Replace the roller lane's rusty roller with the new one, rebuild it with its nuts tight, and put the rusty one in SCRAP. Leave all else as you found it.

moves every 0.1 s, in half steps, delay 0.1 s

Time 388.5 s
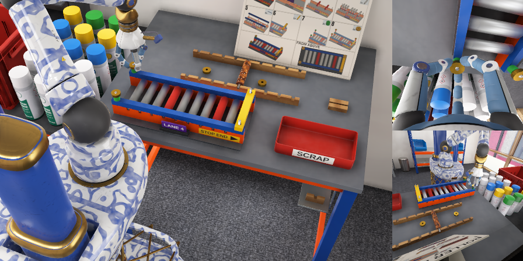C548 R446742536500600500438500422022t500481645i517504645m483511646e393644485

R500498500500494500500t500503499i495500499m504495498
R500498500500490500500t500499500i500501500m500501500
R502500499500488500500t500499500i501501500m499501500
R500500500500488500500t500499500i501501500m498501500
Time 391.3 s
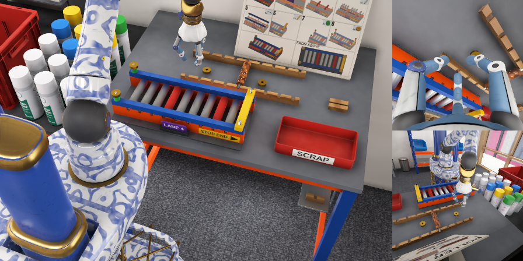C548 R496747550500600499600500502039t500472646i524514646m476514646e444649500

R544534511503432501500
R526526506503460501500
R512516504
R503508501
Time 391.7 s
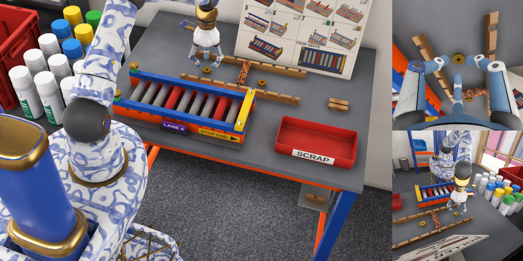C548 R506753553500600499588500547039t500472646i524514646m476514646e454655502

hold
hold
hold
hold
R500514500
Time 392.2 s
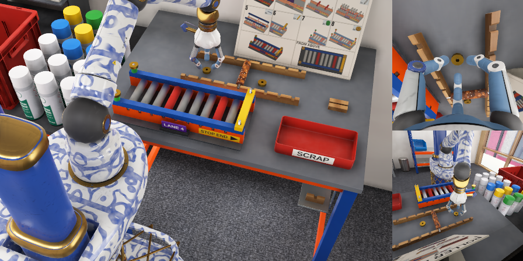C548 R506755553500600500587500549039t500472646i524514646m476514646e455656502

R502528499
R502530499
R499524498
R499516498
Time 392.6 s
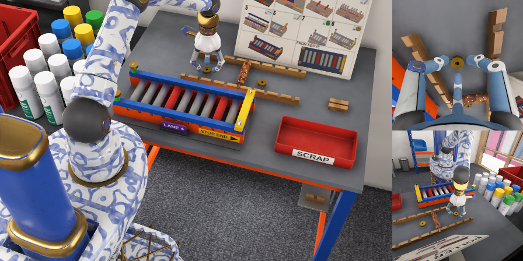C548 R507759553500600500587500549039t500472646i524514646m476514646e456658503

R500512500
R500508500
hold
hold
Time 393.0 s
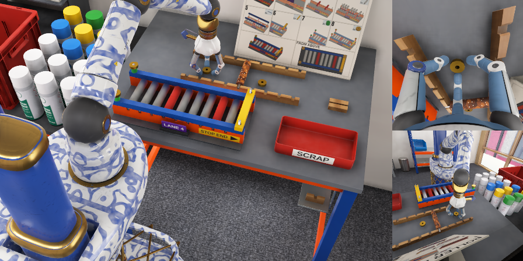C548 R506762553500600500587500549039t500472646i524514646m476514646e456660503

hold
R500500500500494500500t500504500i496498500m503498500
R500500500500488500500
R500500500500486500500t500504500i496497500m503498500
R500500500500486500500t500504500i496497500m503498500
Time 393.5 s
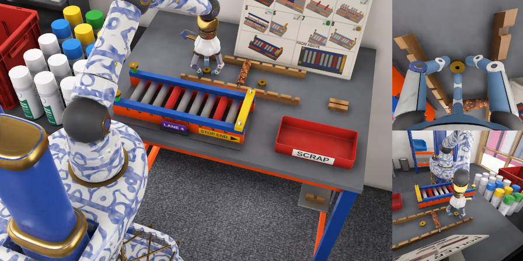C548 R506762553500600500586500552036t500474646i522513646m478514646e456659503

R500500500500486500500t500504500i496497500m503498500
R500500500500486500500t500504500m503498500
Rt500501499i498499499m501499499
Rt500504498i494496497m505497498
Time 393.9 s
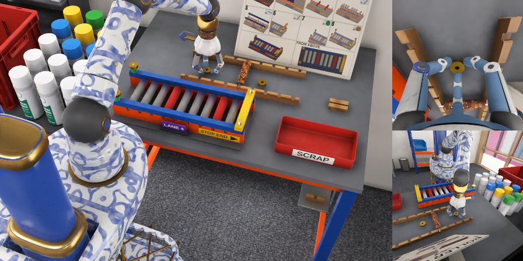C548 R506762553500600500579500562027t500479647i518511647m481511646e457659503

Rt500508496i490493494m510494495
Rt500509496i489493494m511494495
Rm510494495
Rt500505498i494496498m505497498
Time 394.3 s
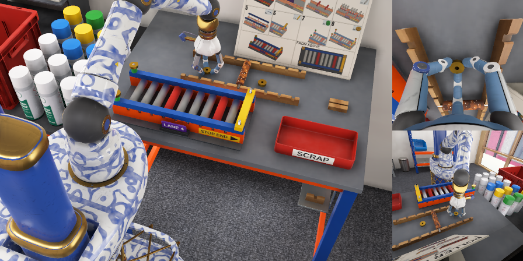C548 R506762553500600500578500562024t500480646i517510645m483510645e457659503

hold
hold
R501478497i494495497
R502460492500496500500
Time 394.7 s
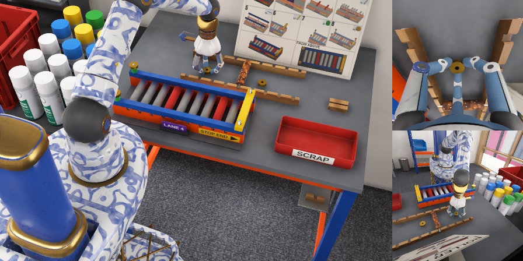C548 R506762553500600500578500562024t500480646i517510646m482511646e457659503

R504450481500480500500
R508452468498462501500
R513454455498448501500t500506498i493495496m506496497
R518458444500438500500t500507497i492494495m507495496
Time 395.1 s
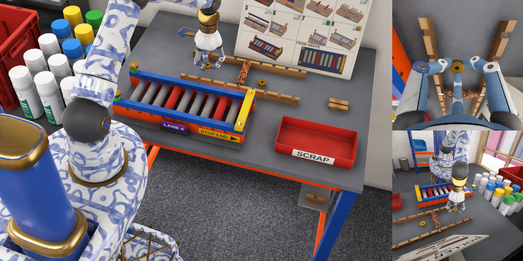C548 R507753550500600500569500573024t500480646i517510646m482511646e457652499

R519462432500428500500t500508497i491494495m509494496e512450453
R521464421498420501500i490494495e513450448
R523466409498414501500
R525470406499412503500
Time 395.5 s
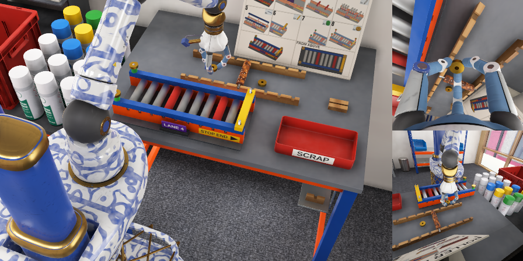C548 R511746538501600500531500595024t500479646i517509645m483510645e460641488

R528474402499410503500
R529478403498410501500
R526480403498410501500
R528480402498408501500
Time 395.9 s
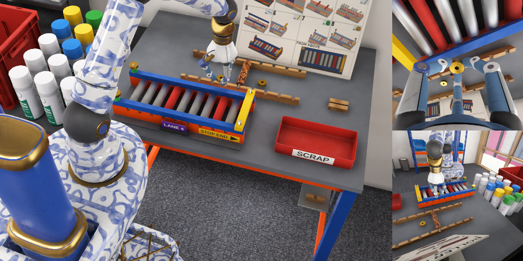C548 R517740518500600500467500594024t500480646i516510645m483510646e465631473

R528480402500408500500
R526482403500410500500
R528484402498410501500
R527488404498412501500i491493496
